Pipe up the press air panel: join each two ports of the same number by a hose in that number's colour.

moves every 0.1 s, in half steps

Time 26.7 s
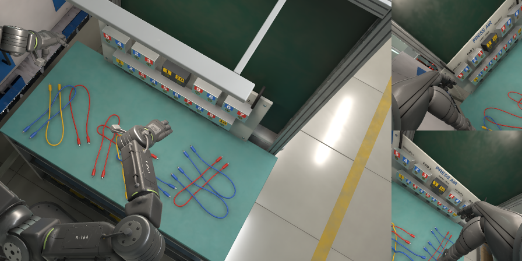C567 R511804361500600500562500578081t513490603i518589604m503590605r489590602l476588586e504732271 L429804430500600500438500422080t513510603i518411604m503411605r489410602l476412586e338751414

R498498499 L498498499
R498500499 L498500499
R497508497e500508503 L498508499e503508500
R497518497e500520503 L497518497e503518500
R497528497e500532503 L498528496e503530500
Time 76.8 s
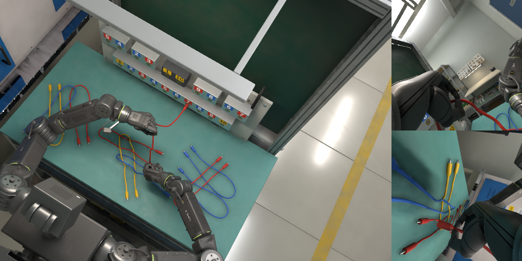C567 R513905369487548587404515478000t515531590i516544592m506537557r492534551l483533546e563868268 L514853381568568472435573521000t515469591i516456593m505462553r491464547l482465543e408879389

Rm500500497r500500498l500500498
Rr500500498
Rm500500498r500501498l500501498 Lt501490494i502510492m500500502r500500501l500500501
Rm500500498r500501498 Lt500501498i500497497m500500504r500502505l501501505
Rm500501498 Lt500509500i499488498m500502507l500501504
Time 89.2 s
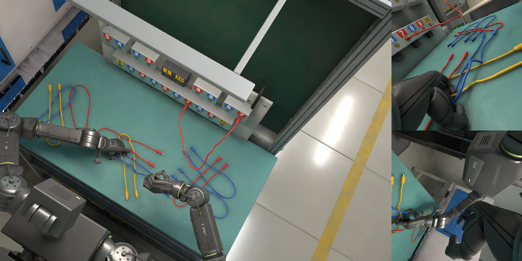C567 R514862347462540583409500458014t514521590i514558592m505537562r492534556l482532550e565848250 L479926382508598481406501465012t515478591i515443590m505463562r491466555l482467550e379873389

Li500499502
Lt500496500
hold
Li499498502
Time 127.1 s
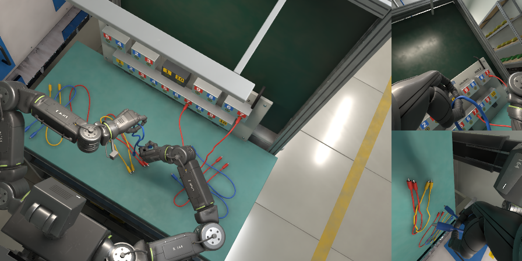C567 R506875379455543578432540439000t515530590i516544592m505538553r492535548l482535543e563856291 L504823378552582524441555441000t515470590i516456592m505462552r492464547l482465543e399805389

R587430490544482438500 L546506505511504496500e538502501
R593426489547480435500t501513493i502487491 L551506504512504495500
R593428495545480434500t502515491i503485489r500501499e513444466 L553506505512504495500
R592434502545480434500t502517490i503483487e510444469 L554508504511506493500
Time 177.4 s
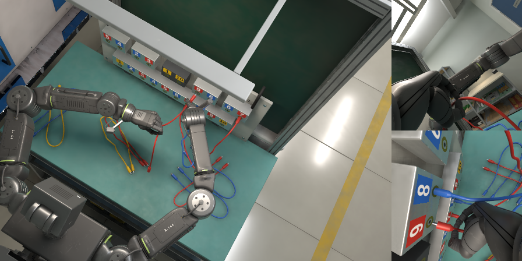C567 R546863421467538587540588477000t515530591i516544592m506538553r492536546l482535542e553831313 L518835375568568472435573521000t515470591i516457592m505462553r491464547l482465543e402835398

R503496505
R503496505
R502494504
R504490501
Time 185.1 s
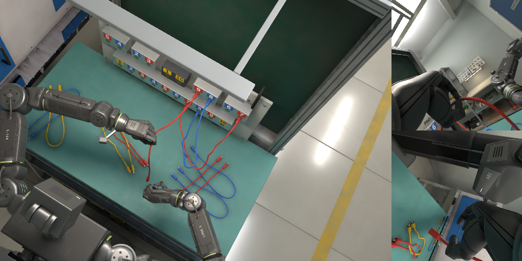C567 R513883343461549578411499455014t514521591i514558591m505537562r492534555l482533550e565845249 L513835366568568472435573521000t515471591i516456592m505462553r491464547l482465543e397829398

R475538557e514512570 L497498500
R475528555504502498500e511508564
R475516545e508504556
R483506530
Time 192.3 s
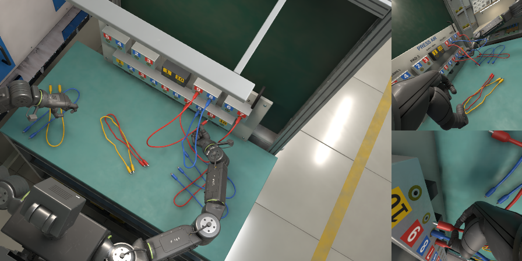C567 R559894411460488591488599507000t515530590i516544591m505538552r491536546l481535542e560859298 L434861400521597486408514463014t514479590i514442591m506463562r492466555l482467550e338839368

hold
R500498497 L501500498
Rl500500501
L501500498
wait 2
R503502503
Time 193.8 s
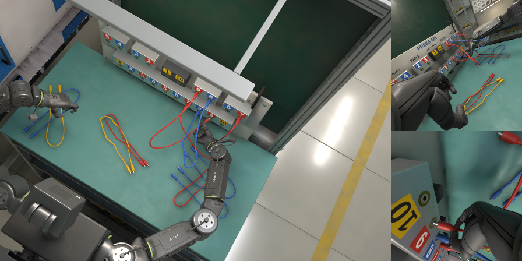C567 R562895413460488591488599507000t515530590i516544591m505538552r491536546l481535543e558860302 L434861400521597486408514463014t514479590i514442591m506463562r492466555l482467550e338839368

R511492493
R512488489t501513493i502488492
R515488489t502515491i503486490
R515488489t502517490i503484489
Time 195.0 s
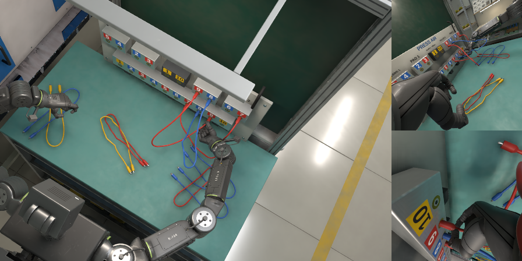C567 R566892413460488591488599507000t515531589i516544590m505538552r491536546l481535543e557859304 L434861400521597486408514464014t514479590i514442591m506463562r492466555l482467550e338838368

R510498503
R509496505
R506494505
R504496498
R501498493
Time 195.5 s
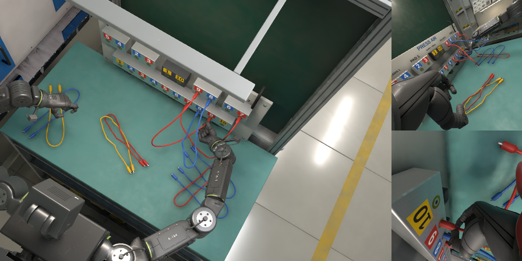C567 R566892413460489591488599507000t515531589i516544590m505538552r491536546l481535543e557859303 L434861400521597486408514463014t514479590i514442591m506463562r492466555l482467550e338838368

R499500492
hold
hold
hold
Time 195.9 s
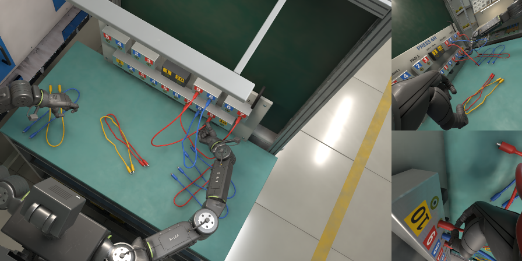C567 R566892413460488591488599507000t515531589i516544591m505538552r491536546l481535543e558859302 L435861400521597486408514463014t514479590i514442591m506463562r492466555l482467550e338838368

Rt503520487r500500501 L497504503
Rt502514492i503487491m500500502r500499502l501499501 L494512510
Rt500501499i500502498m500499506r500499503l501499502 L492522519500500503500
Rt499491501i498512500m500499509r500498507l501498506 L489530525500502503500
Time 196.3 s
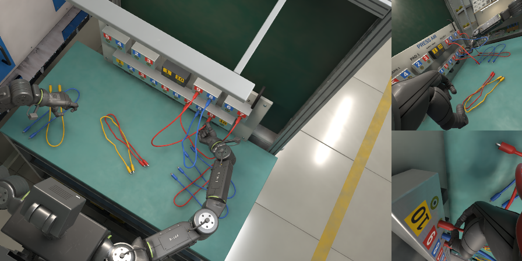C567 R566892412460488591488599507000t515531589i516546591m505537556r491535549l482534544e558859302 L434863403520597486408514464014t514479590i514442591m506463562r492466555l482467550e338839368

R500498497t499489501i498514500m500499505r500499505 L487538534500502503500
R502500494t499488501i498513501m500500502r500499504 L485544540500502503500
R508500478t500495500i499505500m500500502r500500504l500499502 L481550544499502504500
R515500458500502500500t500499500i500501500m500500503r500500504l500500501 L481554547499502504500
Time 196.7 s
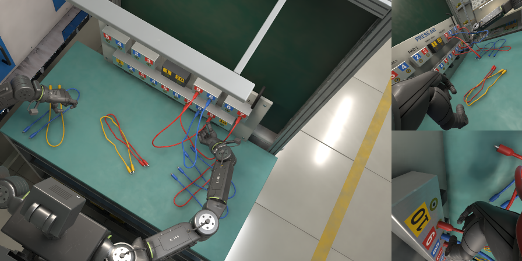C567 R567892411460489591488599507016t514519590i514559591m505537561r492534555l482533549e559859301 L431871410518597485407512465014t514479590i514442591m506463562r492466555l482467550e339839369

R521492429504510498500t500502500i500499500r500500504 L480556549499504504500
R522482406508518496500t500501500r500500501e541478386 L480554549e516492519
R520470386512526492500r500500499 L480554549499502504500
R512462374514530493500 L479552550500502506500
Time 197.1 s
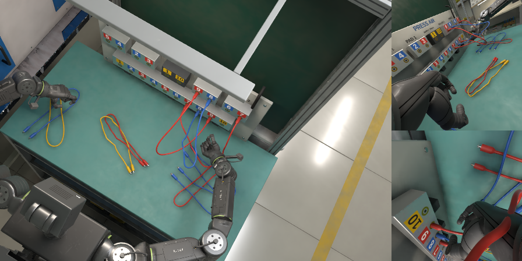C567 R571889395470486594492599513014t514521590i514558591m505537562r492534556l482533550e565856283 L428881419516597483406509467014t514479590i514442591m506463562r492466555l482467550e341839372

R493466366514528493500 L479556550
R473470362510520498500 L480556551499504504500
R446478363503510503500 L482556550500502503500
R426480370494504513500 L483554551499502504500
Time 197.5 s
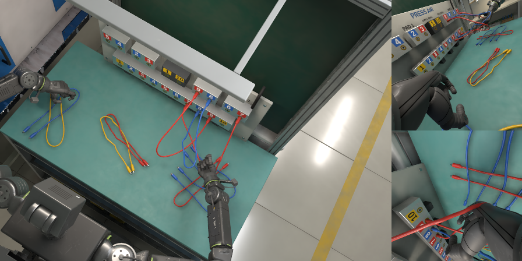C567 R566884373481481596496598518014t514521590i514558591m505537562r492534556l482533550e566848258 L424891428513597482405507468014t514479590i514442591m506463562r492466555l482467550e345838376

R405476386479500532500 L487554549502502504500
R392478396465500551500 L488550548502502504500
R389478402455502566500 L495544540502502504500
R501494480503500500500 L501482477503500500500 B500500500
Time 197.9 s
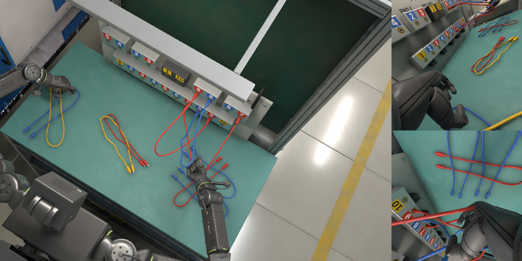C567 R556879370478486597486598511014t514521590i514558591m505537563r492534556l482533550e565844249 L422901439510598481405504469014t514479590i514442591m506463562r492466555l482467550e351839381

R500490479 L504464459
hold
hold
hold
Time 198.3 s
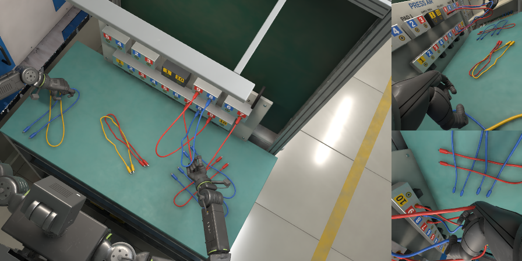C567 R555876370476484596487598513014t514521590i514558591m505537563r492534556l482533550e565844251 L422897434512598482405506469014t514479590i514442591m506463562r492466555l482467550e348839379

hold
R503508474
R504508477
R504508480
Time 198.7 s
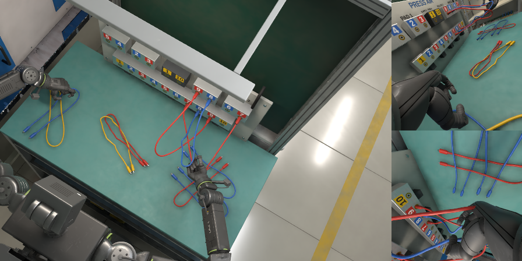C567 R556876371477485596487598513014t514521590i514558591m505537563r492534556l482533550e565844251 L422897434512598482405505469014t514479590i514442591m506463562r492466555l482467550e348839379

R505508481
R504508483
R503506484
R504506485
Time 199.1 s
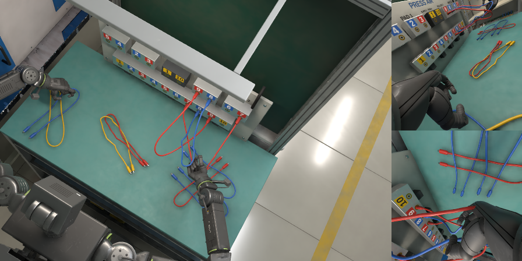C567 R556876371478485596486598512014t514521590i514558591m505537563r492534556l482533550e565844252 L422897434512598482405505469014t514479590i514442591m506463562r492466555l482467550e348839379

R504506485
R505506488
R503506487
R510502495496504499500m500499499
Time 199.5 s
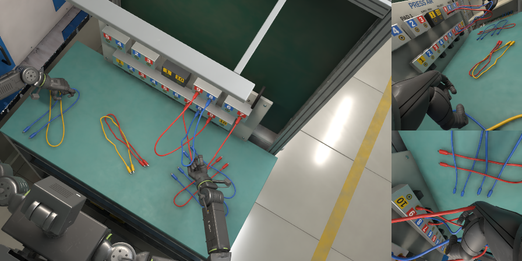C567 R557876371478485596486598512014t514521590i514558591m505537563r492534556l482533550e566844252 L422897433512598482405505469014t514479590i514442591m506463562r492466555l482467550e349839380

R520498507492504491500
R533492523489504485500
R543482536486504480500
R544468537484502476500
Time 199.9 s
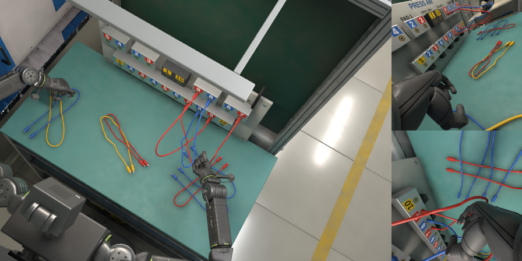C567 R562875375478493597495600506014t514521590i514558591m505536562r492534556l482533550e566843256 L422896433512598482405505469014t514479590i514442591m506463562r492466555l482467550e349839380

R540450531484502476500m500501501
R531438516485502477500
R524428502488502480500
R516428493490500481500
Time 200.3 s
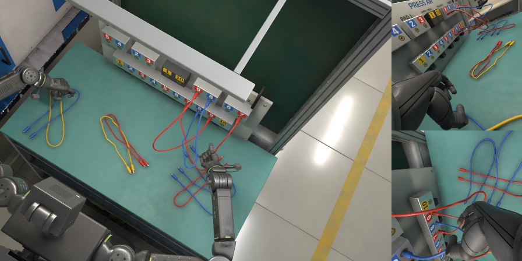C567 R567865378478504598508600498014t514521590i514558591m505537563r492534556l482533550e567839261 L422896433511598482405505469014t514479590i514442591m506463562r492466555l482467550e349839380

R515432492490500484500e499472507
R511448493492500488500e499476507
R507470495e499482504
hold
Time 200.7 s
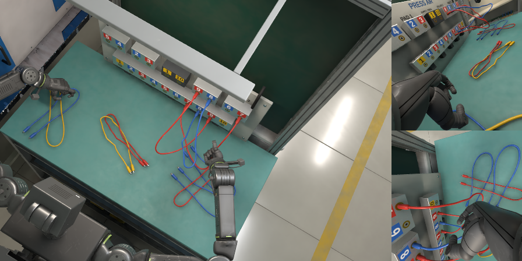C567 R569857377479510597515599493014t514521590i514558591m505537563r492534556l482533550e567835262 L422896433511598482405505469014t514479590i514442591m506463562r492466555l482467550e349839380

hold
hold
hold
hold
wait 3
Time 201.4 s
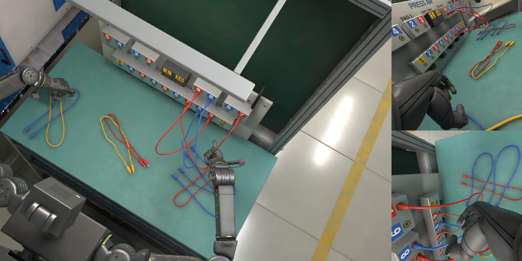C567 R569857377479510597515599493014t514521590i514558591m505537563r492534556l482533550e567834262 L422896433512598482405505469014t514479590i514442591m506463562r492466555l482467550e349839380

R522492492502492507500
R547486487506484515500
R574482487509476523500
R585482493512474526500
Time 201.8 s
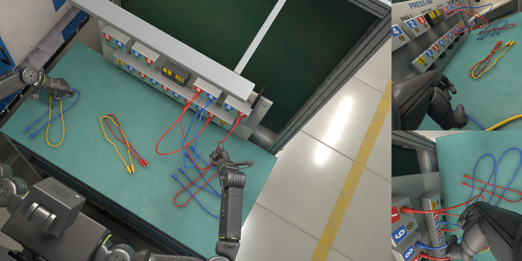C567 R575855376471506595508600496014t514521590i514558591m505537563r492534556l482533550e567836262 L422896433512598482405505469014t514479590i514442591m506463562r492466555l482467550e349839380

R581490513510478522500
R567500535508484515500
R550510553
R541514560503496503500
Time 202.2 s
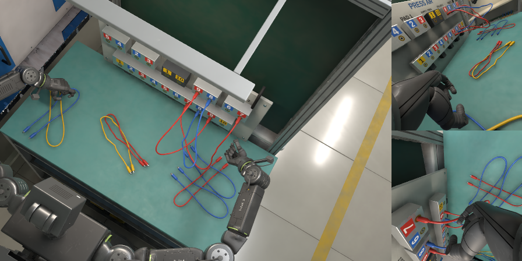C567 R587855380460498592497600501014t514521590i514558591m505537563r492534556l482533550e567838274 L423896433511598482405505469014t514479590i514442591m506463562r492466555l482467550e349839380

R532516558
R527514552
R516510534
R507504516
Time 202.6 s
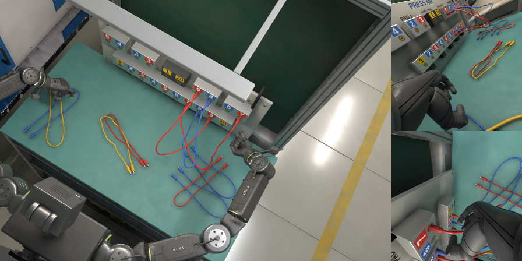C567 R593857390459497591497600502014t514521590i514558591m505537563r492534556l482533550e565839288 L422896433511598482405505469014t514479590i514442591m506463562r492466555l482467550e349839380

hold
hold
hold
R499500517
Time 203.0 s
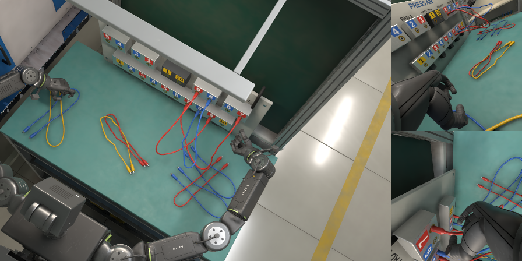C567 R593857390459497591497600502014t514521590i514558591m505537563r492534556l482533550e565839289 L422896433512598482405505469014t514479590i514442591m506463562r492466555l482467550e349839380

R493500536
R484500544
R473500538
R478498520
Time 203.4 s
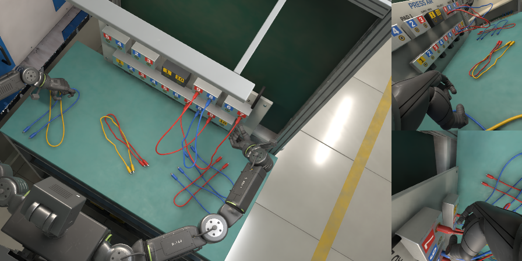C567 R591858397459497591497600502014t514521590i514558591m505537563r492534556l482533550e563839295 L422897433511598482405505469014t514479590i514442591m506463562r492466555l482467550e349839380

R486498507
hold
hold
hold
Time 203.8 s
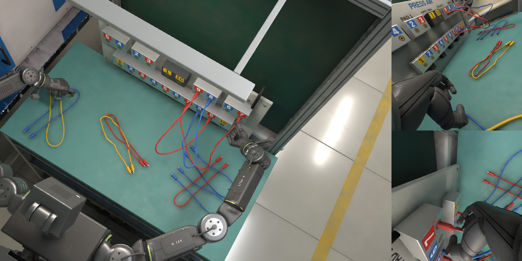C567 R590858398459497591497600502014t514521590i514558591m505537563r492534556l482533550e563839295 L422896433512598482405505469014t514479590i514442591m506463562r492466555l482467550e349839380

Rt500501500i500499500
Rt501505500i501495500
hold
Ri500495500
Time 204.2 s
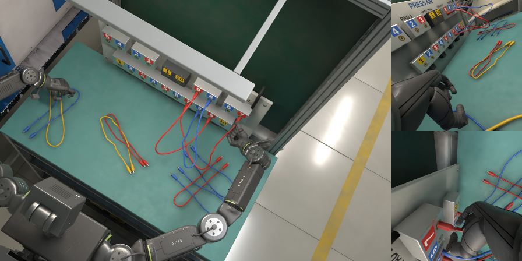C567 R590858398459497591497600502008t515525590i515554591m505537563r492534556l482533550e563839295 L422896433512598482405505469014t514479590i514442591m506463562r492466555l482467550e349839380

Rt500502500i500495500
Ri500495500
Rt500501500i501495500
Rt500502500i501495500
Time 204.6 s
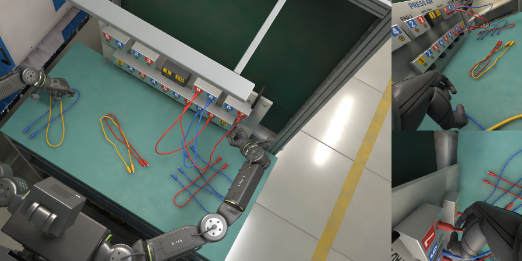C567 R590858398459497591497600502004t515527590i515548592m505537563r492534556l482533550e563839295 L422896433512598482405505469014t514479590i514442591m506463562r492466555l482467550e349839380

Rt500503500i501495500
Rt500504500i500495500
Rt500504500i500495499
Rt500504500i501495499
Rt500505499i501495498
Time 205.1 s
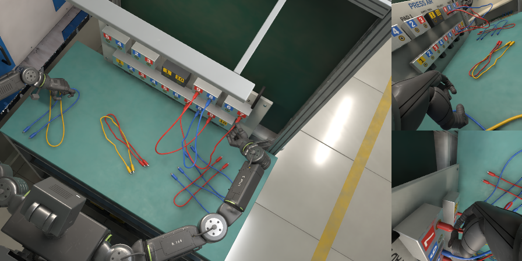C567 R590858398459497591497600502000t515530591i516545593m505537563r492534556l482533550e563839295 L422896433512598482405505469014t514479590i514442591m506463562r492466555l482467550e349839380

Rt500505499i500499499
Rt500502498i500497498
Rt501510494i502490493m500500498r500500498l501500499
Rt502512492i503487491m500500497l501500498
Rt501511494i502488493r500500497
Rm500500497l500500498
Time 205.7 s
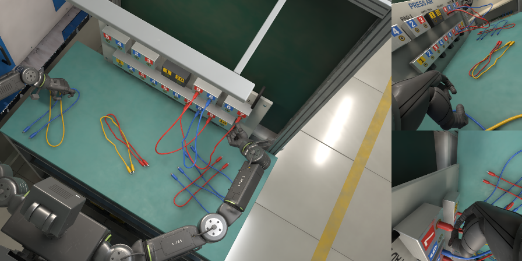C567 R589858398459497591497600502000t515531591i516545592m505537560r492534553l482533548e563839295 L422896433512598482405505469014t514479590i514442591m506463562r492466555l482467550e349839380

Rt501512493i502488492m500500497r500500498l500500498
Rt501514491i502486490r500500498
Rt502517490i503484488m500500497r500500498l501501498
Rt503519487i504481485r500500498
Rt503521485i505480483m500500498r500500498l500500498
R500498497t503522484i505479482m500500498r500500498l500500498
R498498496m500500498r500500498
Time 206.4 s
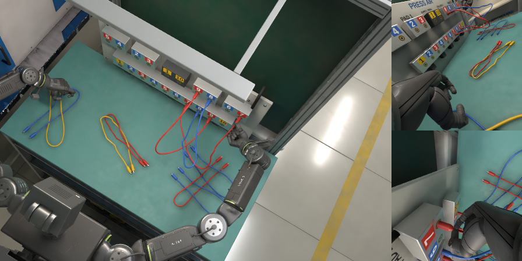C567 R589858398459497591497600502000t515531591i516545592m505537555r492534550l482534544e563839295 L422896433512598482405505469014t514479590i514442591m506463562r492466555l482467550e349839380

Rr500501498l500501499
R500498500m500501498
R503498505
R505498512r500501499
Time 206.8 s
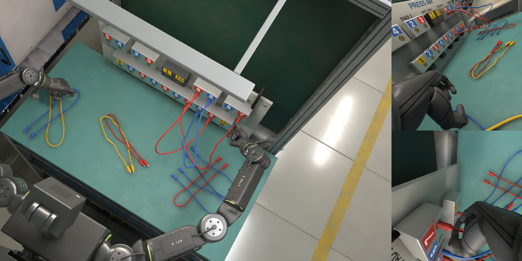C567 R589858398459497591497600502000t515531591i516545592m506538553r492535548l482535543e563839296 L422896433512598482405505469014t514479590i514442591m506463562r492466555l482467550e349839380

R509498518
R506502521i505479483
R505504519r499501499
R506504518
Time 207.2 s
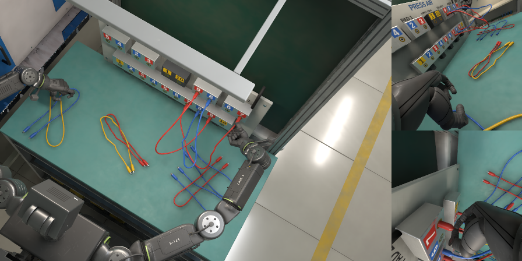C567 R590857398459497591497600502000t515532590i516545592m505538552r492536547l482535543e562839299 L422896432512598482405506469014t514479590i514442591m506463562r492466555l482467550e349839380

R508502515
R508500515
R507498516
R504498511
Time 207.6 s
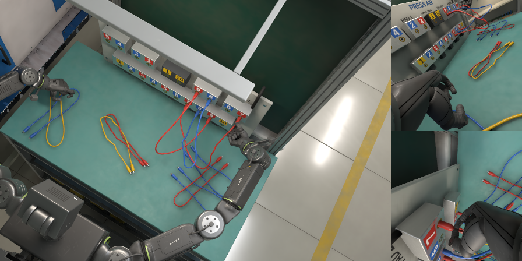C567 R590857398459497591497600502000t515532590i516545592m505538552r491536547l482535543e562839299 L422896432512598482405506469014t514479590i514442591m506463562r492466555l482467550e349839380

R499502504t503521485
R499502502
hold
hold
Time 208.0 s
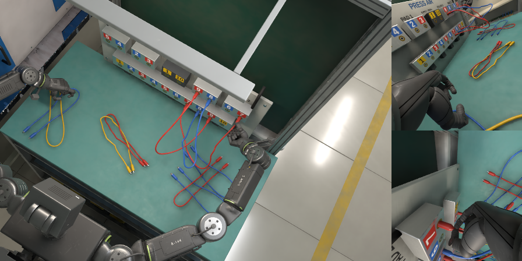C567 R590857398460497592497600502000t515531590i516545592m506538552r491536547l482535543e563839297 L422896433512598482405505469014t514479590i514442591m506463562r492466555l482467550e349839380

hold
L500502503
Rt502517489i504484488m500499502r500500501l500500501 L502504504
Rt500504497i501498496m500499506r501498503l500500503 L504508508
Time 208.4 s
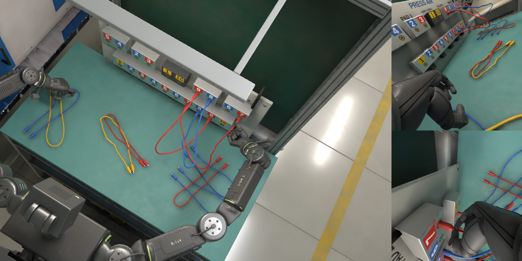C567 R590857398460497591497600502000t515531590i516545592m506537553r491536547l482535543e563839297 L422897434512598482405505469014t514479590i514442591m506463562r492466555l482467550e349839380

Rt499492500i499510499m500500507r500498507l501499506 L504510511
Rt499489501i498513500r500499504l500499503 L504512514499500502500
R500500497t499487502i498514501m500500502r500500504l500499502 L506514515
R505498478t500493501i499506501m500499504r500500503l500500501 L506514515
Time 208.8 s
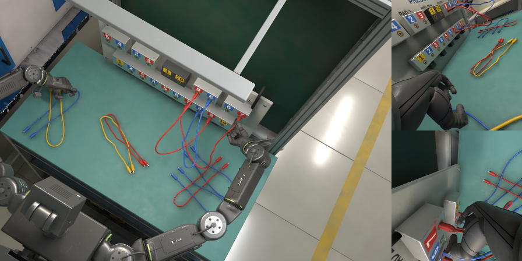C567 R590858399460497591497600502015t514520591i514558592m506537559r492534553l482533548e563839297 L423899436511598481405505469014t514479590i514442591m506463562r492466555l482467550e352839382

R510496454t500499500r500500504 L507516516
R503494422r500500504l500500501 L507520519502502501500
R492490394i500499500r500500501l500500501e527496379 L510520522500502503500
R475486372e523494352 L509522523
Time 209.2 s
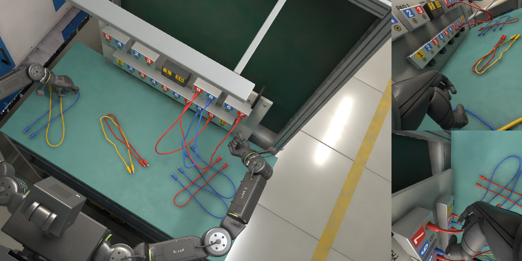C567 R590857386460497592497600502014t514521591i514558592m506536563r492534556l482533549e566839284 L425903440510598481405504470014t514479590i514442591m506463562r492466555l482467550e356840385

R462482358499500502500e511494344 L508520522
R445484357495500506500e497502346 L506522524
R430484363491500514500e485504359 L506522524500502503500
R406492385480504527500 L508522525
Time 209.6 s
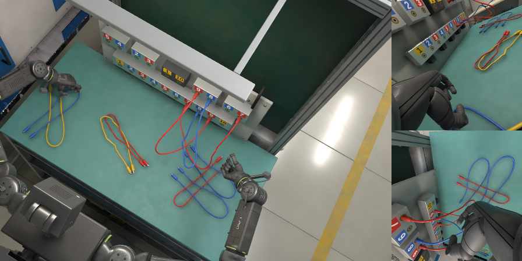C567 R581854362462498592493600499014t514521591i514558592m506536563r492534556l482534549e567839257 L426907444509598480404503471014t514479590i514442591m506463562r492466555l482467550e361842388

R386498409468506541500 L508522525
R372504441459510555500 L508524525
R367508466454510561500 L508524525502502501500
R365510483450512565500 L508524525500502503500
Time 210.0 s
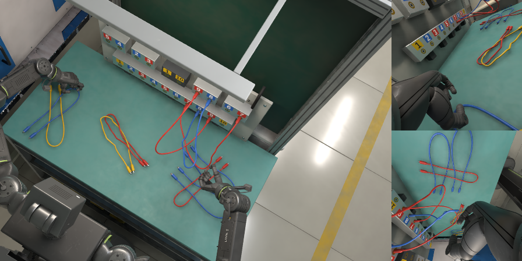C567 R560855353467508594463590479014t514521591i514558592m506536563r492534556l482534549e563839245 L428911449508598480404502471014t514479590i514442591m506463562r492466555l482467550e367845392

R366512492449512567500 L508522525
R366514494449512567500 L508520522
R369514494450512565500 L507518519
R367514493450512565500 L507516516
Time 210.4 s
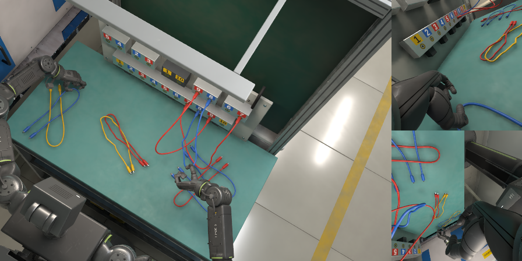C567 R538858352469524592430560461014t514521591i514558592m506536563r492534556l482534549e564839247 L429915453507598480404501472014t514479590i514442591m506463562r492466555l482467550e373848394

R369512494450514565500 L504514514
R370512495450514565500e509496533 L504512511500502503500e528524508
R378512496452512564500 L502510510
R396510496459510555500 L502508507
